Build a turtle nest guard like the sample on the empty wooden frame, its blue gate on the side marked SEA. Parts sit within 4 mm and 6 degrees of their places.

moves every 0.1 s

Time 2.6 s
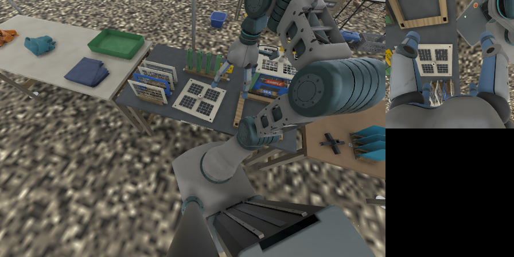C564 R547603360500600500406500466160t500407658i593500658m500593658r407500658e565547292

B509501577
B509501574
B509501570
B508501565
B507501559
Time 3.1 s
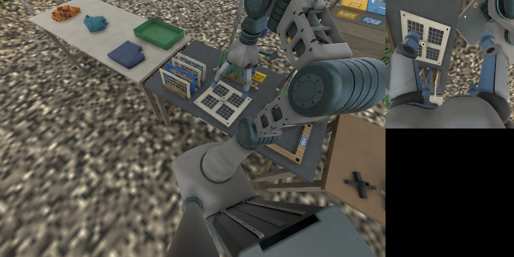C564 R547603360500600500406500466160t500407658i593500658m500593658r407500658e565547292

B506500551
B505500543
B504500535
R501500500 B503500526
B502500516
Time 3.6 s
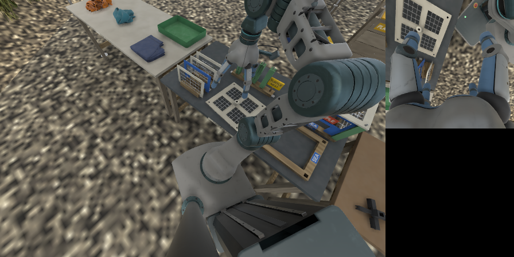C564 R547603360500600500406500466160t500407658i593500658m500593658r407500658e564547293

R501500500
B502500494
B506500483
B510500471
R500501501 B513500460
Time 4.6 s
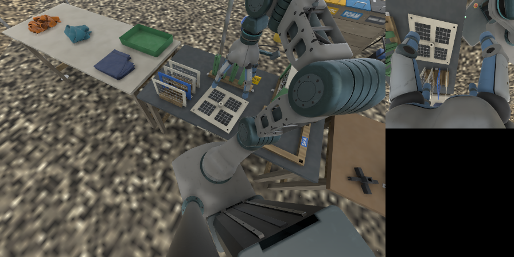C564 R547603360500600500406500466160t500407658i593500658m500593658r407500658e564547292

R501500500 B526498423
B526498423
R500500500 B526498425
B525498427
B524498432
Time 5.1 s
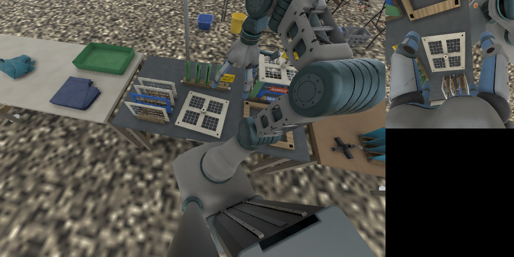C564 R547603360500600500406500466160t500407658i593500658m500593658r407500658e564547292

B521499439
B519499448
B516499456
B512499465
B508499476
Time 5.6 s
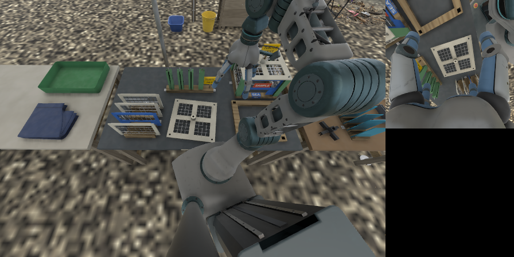C564 R547603360500600500406500466160t500407658i593500658m500593658r407500658e564547292

R499499499 B505499487
hold
hold
hold
R500500500
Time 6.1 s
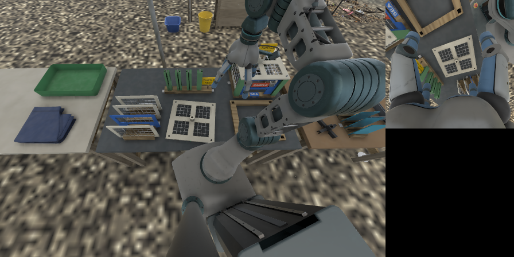C564 R547603360500600500406500466160t500407658i593500658m500593658r407500658e564547293

hold
hold
R496502507500501500500t500504500i496500500m500496500r504500500e486503503 B500500500
R491505514500502500500t500512500i488500500m500488500r512500500e469505505
R485508520500502500500t500512500e456507507
R484507520500502500500t500511499i489500499m500489499r511500499e453506509
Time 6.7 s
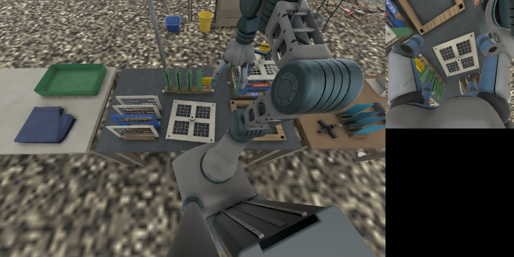C564 R544606365499600500405499468148t500417658i584500658m500584658r416500658e554548295

R484506519500503499500t500511499i490500499m500490499r510500499e465502513
R479508526500504499500t500512500i489500500m500489500r511500500e478496523
R472514539501505500500t500513500i488500500m500488500r512500500e484493537
R466520548501506500500t500513500i488500500m500488500r512500500
R464521550501506500500t500512500i488500500m500488500r512500500
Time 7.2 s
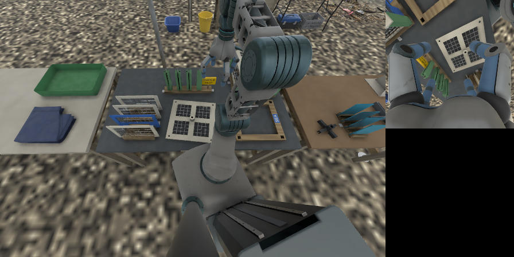C564 R533611380499600499403499475117t500433657i570500658m500570658r430500658e540546312

R464521549501506500500t500512500i488500500m500488500r512500500
R464521550501506500500t500512500i488500500m500488500r512500500
R464522550501506500500t500512500i488500500m500488500r512500500
R464522550501507500500t500512500i488500500m500488500r512500500
R465521550501507500500t500512500i488500500m500488500r512500500
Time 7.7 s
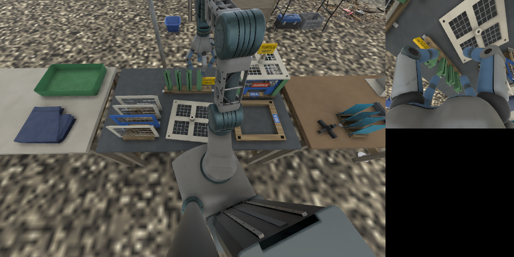C564 R512624410500600499401500488078t500454657i551500658m500551658r449500658e528549341

R465521550501506500500t500512500i488500500m500488500r512500500
R467521546502505500500t500512500i488500500m500488500r512500500
R472521539502505500500t500512500i488500500m500488500r512500500
R481522528501504500500t500512500i488500500m500488500r512500500
R490526515t500505500i488500500m500488500r512500500
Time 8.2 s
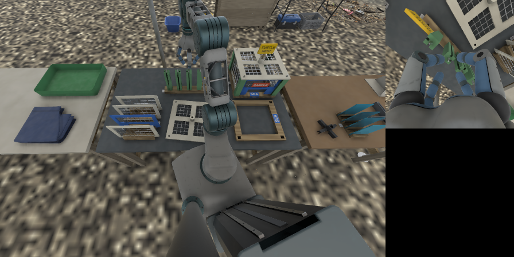C564 R497635431501600499400501497042t500473658i533500658m500533658r467500658e516563363

R496523506t500505500i488500500m500488500r512500500
R499516501t500504499i494500498m500494498r506500498
R500510500t500515494i482500491m500482491r518500491
R500506500t500505498i492500497m500492497r508500497
Rt500510495i482500492m500482492r518500492
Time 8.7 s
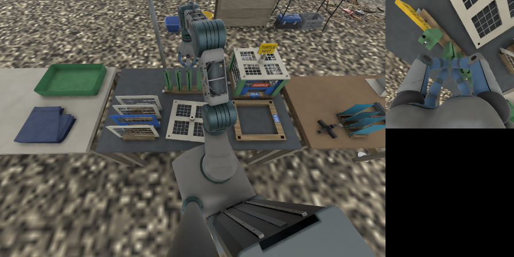C564 R496643433500600499400500497011t500485654i515500653m500515653r485500653e515565365

R500501500t500497502i503500502m500503502r497500502
Rt500505498i493500497m500493497r507500497
Rt500492504i510500505m500510505r490500505
Ri509500505r491500505
Rr491500505
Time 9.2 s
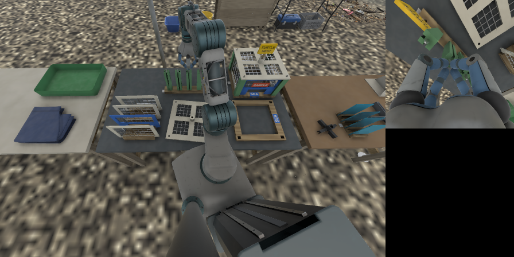C564 R496644433500600500400500497017t500481656i517500655m500517655r483500655e515565365

hold
R500504500
R500511500t500501500i499500500r501500500
R500514500500501500500t500504500i495500500m500496500r505500500
R500514500
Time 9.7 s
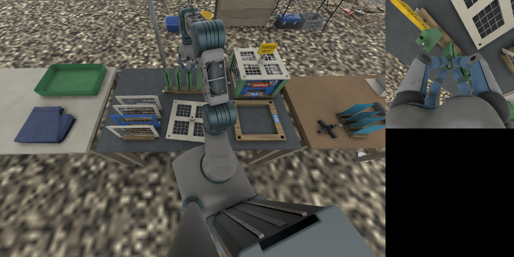C564 R496647433500600500400500498022t500480657i520500657m500521657r480500657e515566365

R500510499t500504500i495500500r505500500
Rt500505500i495500500m500496500r505500500
Ri499500500m500496501r505500500
Rt500505500i501500500r505500500
Rt500499500m500496500r499500500
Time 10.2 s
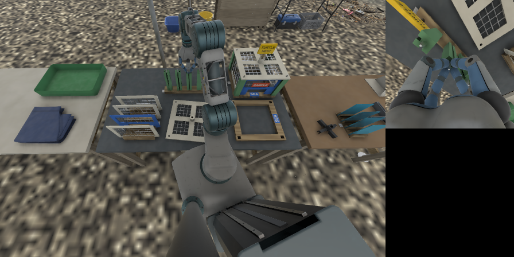C564 R496649433500600500400500498010t500486658i517500658m500515658r487500658e515566366

Rt500499500m500495500
R500502500m500494500
Rm500495500r499500500
Rt500507496i490500495m500492495r510500495
Rt500518489i475500485m500478484r526500484
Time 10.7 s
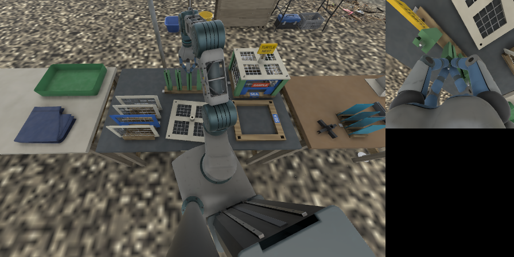C564 R496649433500600500400500498006t500484658i516500657m500510658r486500657e515566366

Rt500527483i464500474m500466472r537500473
Rt500527482i467500474m500464470r536500471
Rr536500472
Rt500526483i469500476
hold
hold
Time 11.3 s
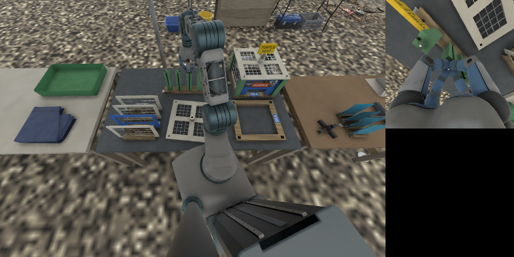C564 R496650433500600500400500498003t500486656i510500654m500508656r489500656e515566366

R500495500
R500487500
R501475498
R502465495500501500500
R507467483500504500500
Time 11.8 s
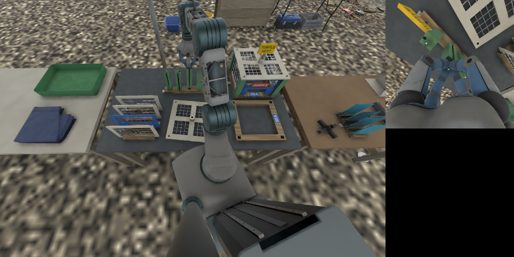C564 R497638431500600500400500500003t500486656i510500654m500508656r489500656e515564363

R513477467500508500500
R524488458500511500500
R534495457500513500500
R542499461499514500500t500527482i469499476m500466471r536499472
R547499466499514500500i469499476r536499472
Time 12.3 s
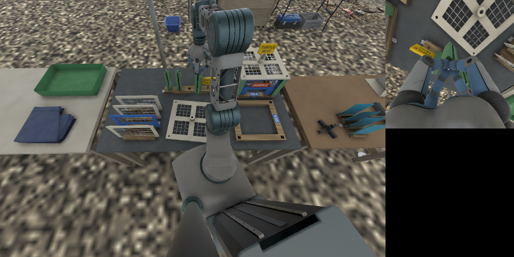C564 R513634410500600501402500522003t500486656i510500654m500508656r489500656e526550343

R550499470499515500500t500526483i469499476r536498472
R551500471499515500500i469498476m500466472r536498472
R550500471499515500500i469498476r535498472
R550499471499515500500i469498476r535498472
R550499470499514500500i469498476r535498472
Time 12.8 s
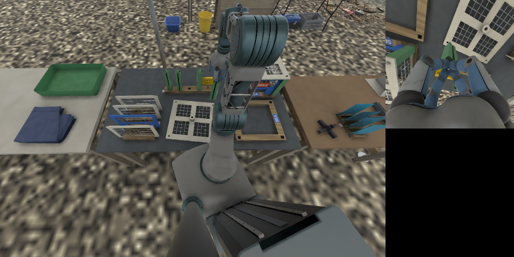C564 R540634394499600500412499548003t500486656i510500654m500508656r489500656e537546327

R550499470499514499500i469498476r536498472
R549499471499515499500i469498476r536498472
R549499471500515500500i469498476r536498472
R550500471500514500500i469498476r535498472
R550500471499514500500i469498476r535498472
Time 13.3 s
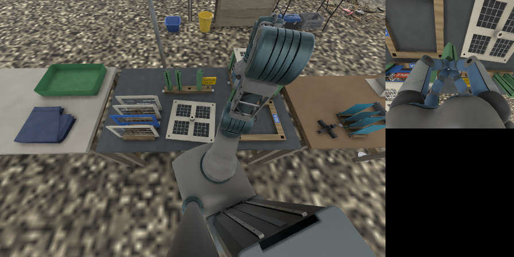C564 R567634378499600501428499570003t500486656i510500654m500508656r489500656e544546314

R550499471499515499500i469498476r536498472
R550499471499515499500i469497476r536497472
R549499471500515500500i469497476r536497472
R549500471500514500500t500527482i469497476r535497472
R550500471499514499500i469497476r536497472
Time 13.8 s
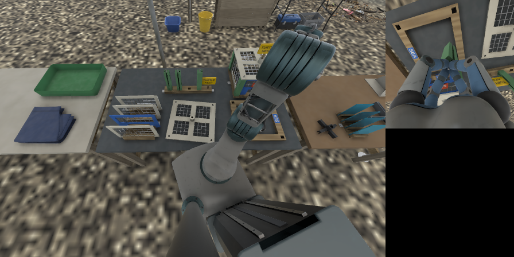C564 R594634362499600500450499587003t500486656i510500654m500508656r489500656e550546308

R550499471499515499500i469497476r536497472
R550499471500515499500i469497476r536497472
R549499470500515500500i469497476r536497472
R549499471500514500500i469497476r536497471
R550500472500514499500i469497476r536497471
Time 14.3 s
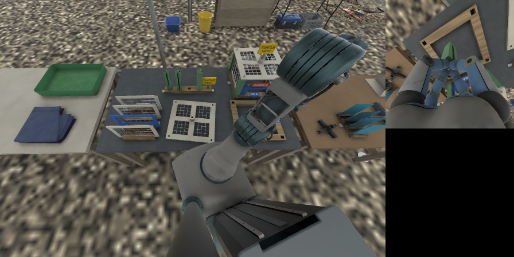C564 R618634347499600500473500596003t500486656i510500654m500508656r489500656e562546308

R550500471500515499500i469497476r536497472
R549499471500515499500i469497476r536497472
R546500473500514499500i469497476r536497471
R541503476500512499500i469497476r536497471
R529510483500508499500i469497476m499467473r536497471
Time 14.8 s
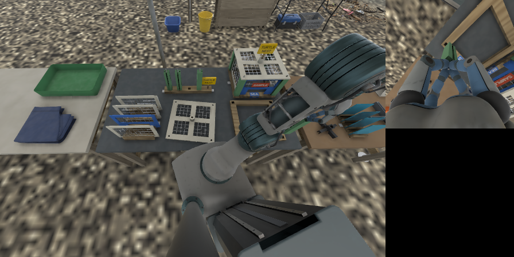C564 R645635331499600500500500600003t500486656i510500654m500508656r489500656e579548307

R514519491500504499500i469497476m499467473r536497471
R504521498i469497476m499467473r536497471
R500515500i469497476m499467473r536497471
R499508500i469497476m499467473r536496471
R499504500i469496476m499467473r536496471
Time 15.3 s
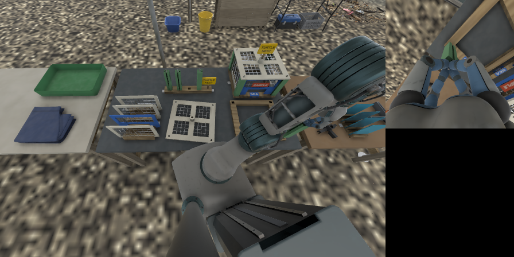C564 R647644330500600500502500600003t500486656i510500654m500508656r489500656e585549308

R500502500i469496476m499467473r536496471
R500501500i469496476m499467473r536496471
Ri469496476m499467473r536496471
Ri469496476m499467473r536496471
Ri469496476m499467473r536496471
Ri469496476r536496471
Ri469496476m499467474r536496471
Ri469496476m499467474r536496471
Ri469496476m499467474r536496471
R499501501499501500500i469496476m499467474r536496471
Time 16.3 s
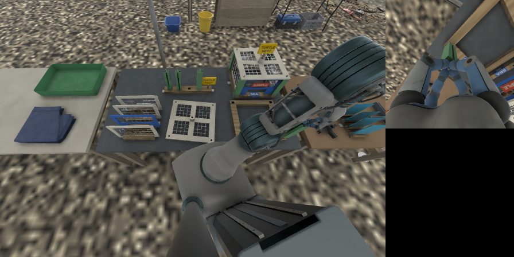C564 R647644330500600500502500600003t500486656i510500654m500508656r489500656e585550308

R499503501i469496476m499467474r536496471
R499504501498501500500i469496476m499468474r536496471
R499505501i469496476m499468474r536496471
R500505501i469496476m499468474r536496471
R500505500i469496476m499468474r536496471
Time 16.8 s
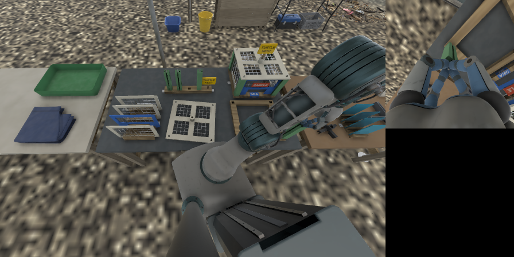C564 R647647331500600498504502600003t500486656i510500654m500508656r489500656e586550310

R500505499i469496476m499468474r536496471
R499507500i469496476m499468475r536496471
R500500500i469496476m499468475r536496471
Ri469496476m499468475r536496471
R500500500i469495476m499468475r536496471
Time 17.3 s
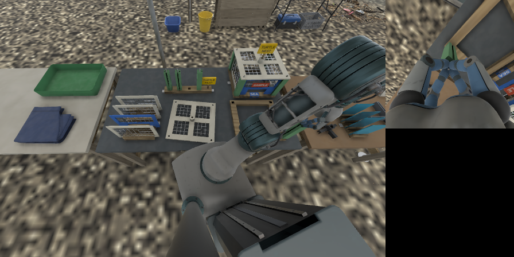C564 R647647330500600498504502600003t500486656i510500654m500508656r489500656e586550310

Ri469495476m499468475r536496471
Ri469495476m499468475r536495471
Ri469495476m499468475r536495471
Ri469495476m499468475r536495471
R499501500i469495476m499468475r536495470
R499504500i469495476m499468475r536495470
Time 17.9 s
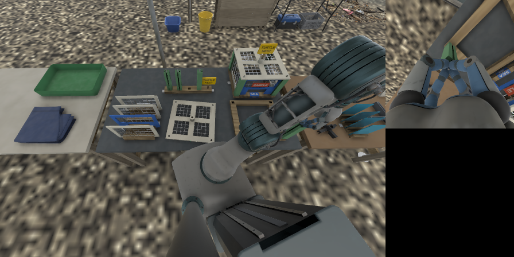C564 R647647331500600498504502600003t500486656i510500654m500508656r489500656e586550310

R500505500i469495476m499469475r536495470
R500505500i469495477m499469476r536495471
R500505499i469495477m499469476r536495471
R500505499i469495477m499469476r536495471
R500505500i469495476m499469476r536495471
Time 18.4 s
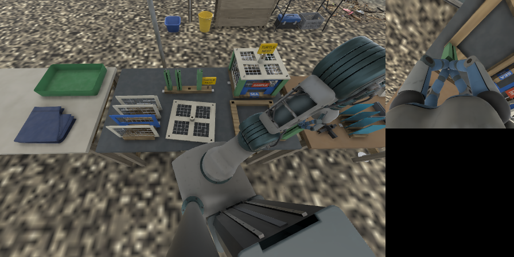C564 R647651330500600498504502600003t500486656i510500655m500508656r489500656e587551310

R500503500i469495476m499469476r536495471
Ri469495476m499469476r536495471
Ri469495476m499469476r536495471
Ri469495476m499469476r536495470
Rt500523485i473497480m499473480r532497476
Rt500510495i488498493m500488493r515498492
Rt500499500i501500500m500501500r499500500
Rt500497500i503500500m500503500r497500500
Rt500496500i504500500m500504500r496500500
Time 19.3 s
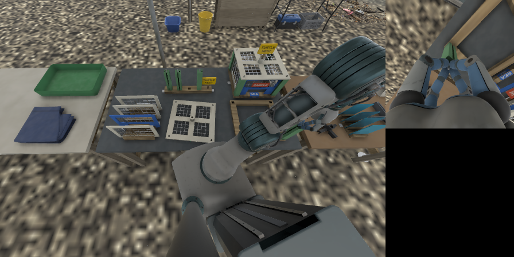C564 R647651330500600498504502600007t500484657i512500655m500510656r487500657e588551310

R500501500t500494500i507500501m500511500r493500500
Ri508500502m500512501r492500501
Rt500497501i506500502m500513501r491500501
Rm500508501r492500501
Rm500501500
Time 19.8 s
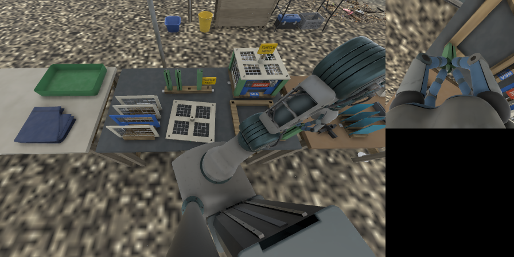C564 R647651330500600498504502600027t500478658i520500657m500525657r477500657e588551310

Rm500498501
Rr497500502
R500500500r498500502
R500494500m500499500r499500502
R499486500i501500501
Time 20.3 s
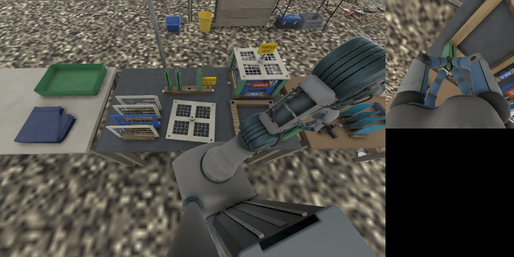C564 R647650330500600498504502600025t500478658i521500657m500522658r475500658e587551310

R496474502501500500500r502500500
R491467505502500500500r503500499
R477472512r503500499
R461484521
R450493527
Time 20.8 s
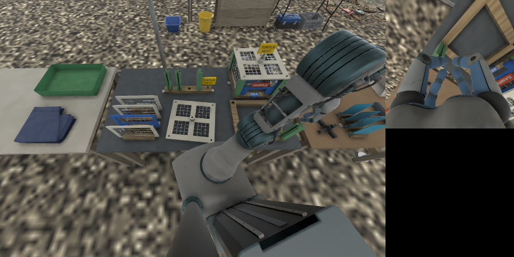C564 R635637337501600500504500600025t500478658i522500658m500522658r477500658e575547309

R446497529
R445498529
R445499530500499501500
R445499530r501500500
R445499529
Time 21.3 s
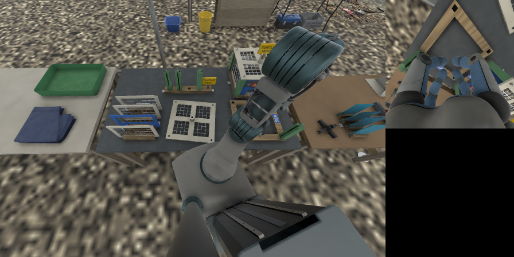C564 R605636353501600500503500600025t500478658i522500658m500522658r478500658e554546310

R445499529
R445499529
R445499529500499501500
R445499529
R445499529
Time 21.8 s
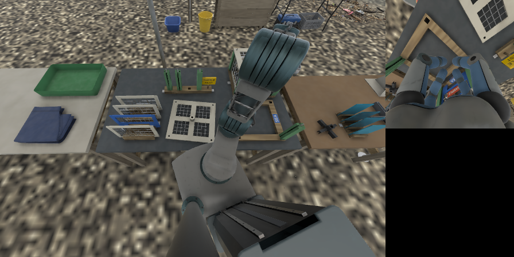C564 R578636368501600500502500600025t500478658i522500658m500522658r479500658e541546311

R445499530
R445499530
R446499529
R446499529501499501500
R445499529
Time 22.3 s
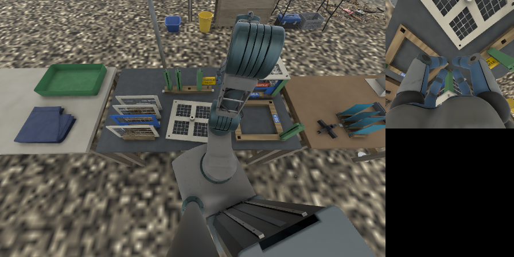C564 R545635386500600500502500600025t500478658i522500658m500522658r479500658e533546318

R445499529
R445499529500499500500
R446499529
R446499529
R445499529
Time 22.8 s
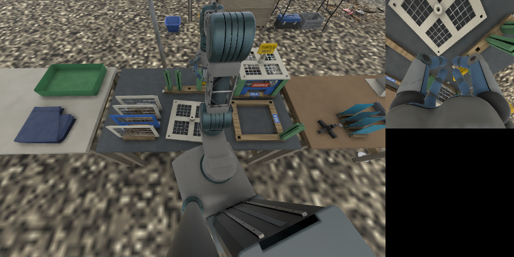C564 R519635400501600499501501600025t500478658i522500658m500522658r479500658e523547332

R445499530
R445499530
R446499529501499501500
R446499529
R446499529
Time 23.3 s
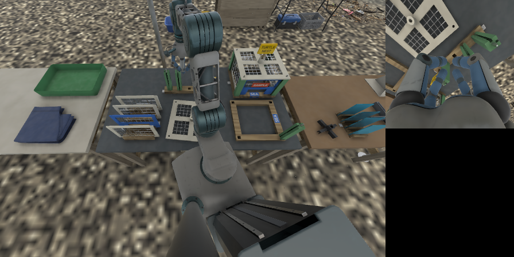C564 R486634418500600499500501600025t500478658i522500658m500522658r479500658e508554349

R446499530
R446499529501499500500
R451501527
R458504523
R474512515
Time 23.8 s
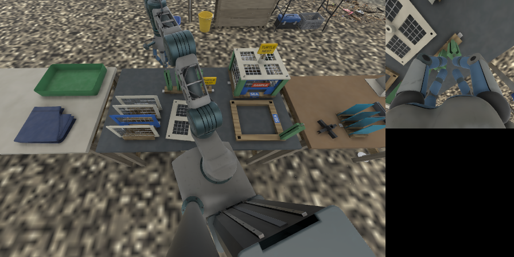C564 R462635430501600499499501600025t500478658i522500658m500522658r479500658e491573365

R488521508
R498519504
R501513502
R501507501
R501505500
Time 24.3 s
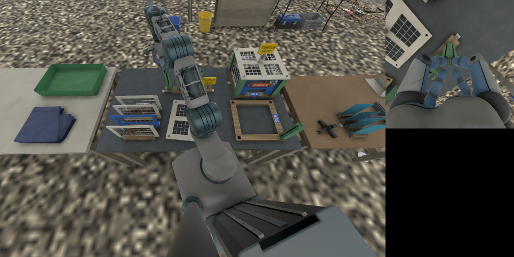C564 R458643433500600500499500600025t500478658i522500658m500522658r479500658e489578367

hold
hold
hold
R500507500
R500513501t500505500i494500500m500494500r505500500
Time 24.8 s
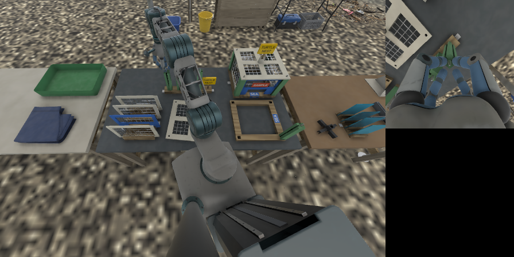C564 R459645433500600500499500600025t500478658i522500658m500522658r479500658e489577367

R501515501
R501513500t500505500i494500500m500494500r506500500
R501507500t500506500i494500500m500494500r506500500
Rt500505500i494500500m500494500r506500500
R500502500t500506500i494500500m500499500r506500500
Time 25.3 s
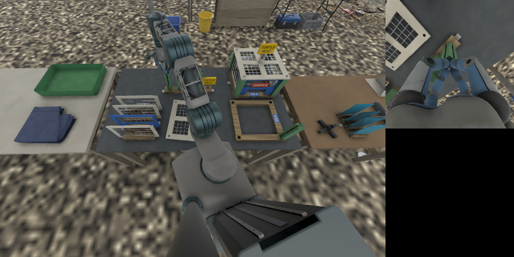C564 R459649433500600500499500600011t500486658i513500658m500516659r487500658e489578368

Rt500502499i498500499m500497498r502500499
Rt500507496i490500495m500488494r509500495
Rt500507495i489500493r511500493
Rt500509495i487500493m500488494r513500493
Rt500510496i486500493m500488495r514500493
R500500500t500511496i486500493m500487494r515500493
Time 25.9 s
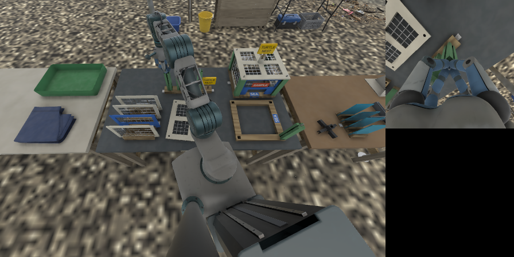C564 R459650433500600500499500600005t500487657i511500657m500511657r488500657e489578368

R500493500t500511495i484500492m500486493r516500492
R500484500t500512494i483500491m500485492r518500491
R501471497t500513493i482500490m500484491r519500489
R502463491i481500489m500483490r520500488
R505469476t500514492i480500488m500482489r521500487
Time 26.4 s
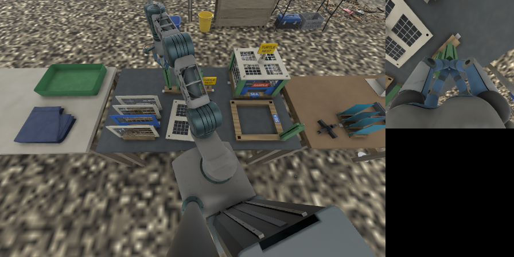C564 R459639431500600500499500600004t500487658i511500658m500511657r488500658e490575365

R511482461t500515492i479500487m500481489r522500487
R525491459t500516491i477499486m500480488r523499486
R540496466i476499485m500479487r524499485
R552500478t500517490i475499484m500478486r525499484
R557500486t500518490m500477485r526499483
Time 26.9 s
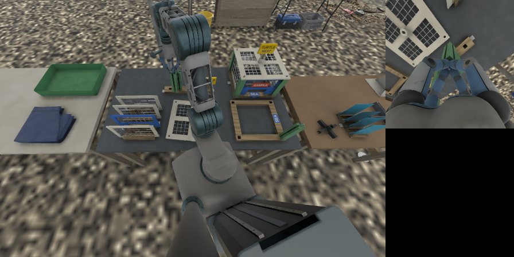C564 R475634414500600501499499600004t500488658i511500658m500511657r488500658e502555348

R559499491t500518489i474499483m500475484r527499482
R559499491t500519489i473499482m500474483r528499481
R558499491t500520488i472499481m500474482r529499480
R558499491i471499479m500473481r530499479
R558499491t500521487i470499479m500472480r531499478
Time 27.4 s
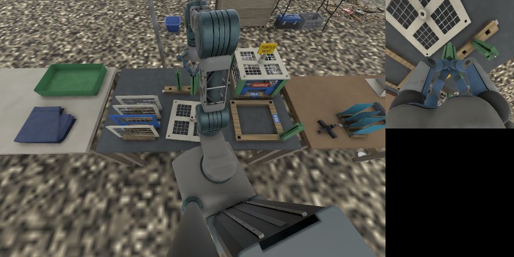C564 R507634408500600501499499600003t500488658i511500658m500510657r488500658e518549339

R558499491t500522486i469499478m500471479r532499477
R558499491i468499477m500470479r533499476
R558500492t500523485i467499476m500469477r534499475
R558500492t500524485i466499475m500468477r535499474
R557499492t500524484i465499474m500467475r536499473
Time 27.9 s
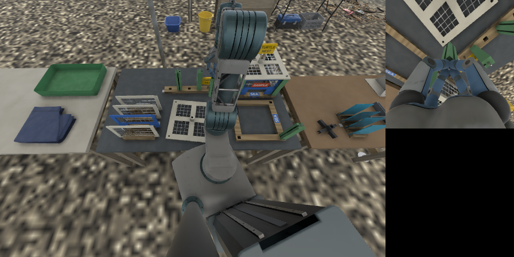C564 R538634403500600500499500600003t500488658i511500658m500510657r488500658e531548335

R558499493t500525483i465499472m500466474r537499471
R558499494t500526483i464499472m500466473r537499470
R558499495t500526482i463499471m500465472r538499469
R558499496t500527482i462499470m500464471r539499468
R558499497t500527481i461499468m500463470r540499467
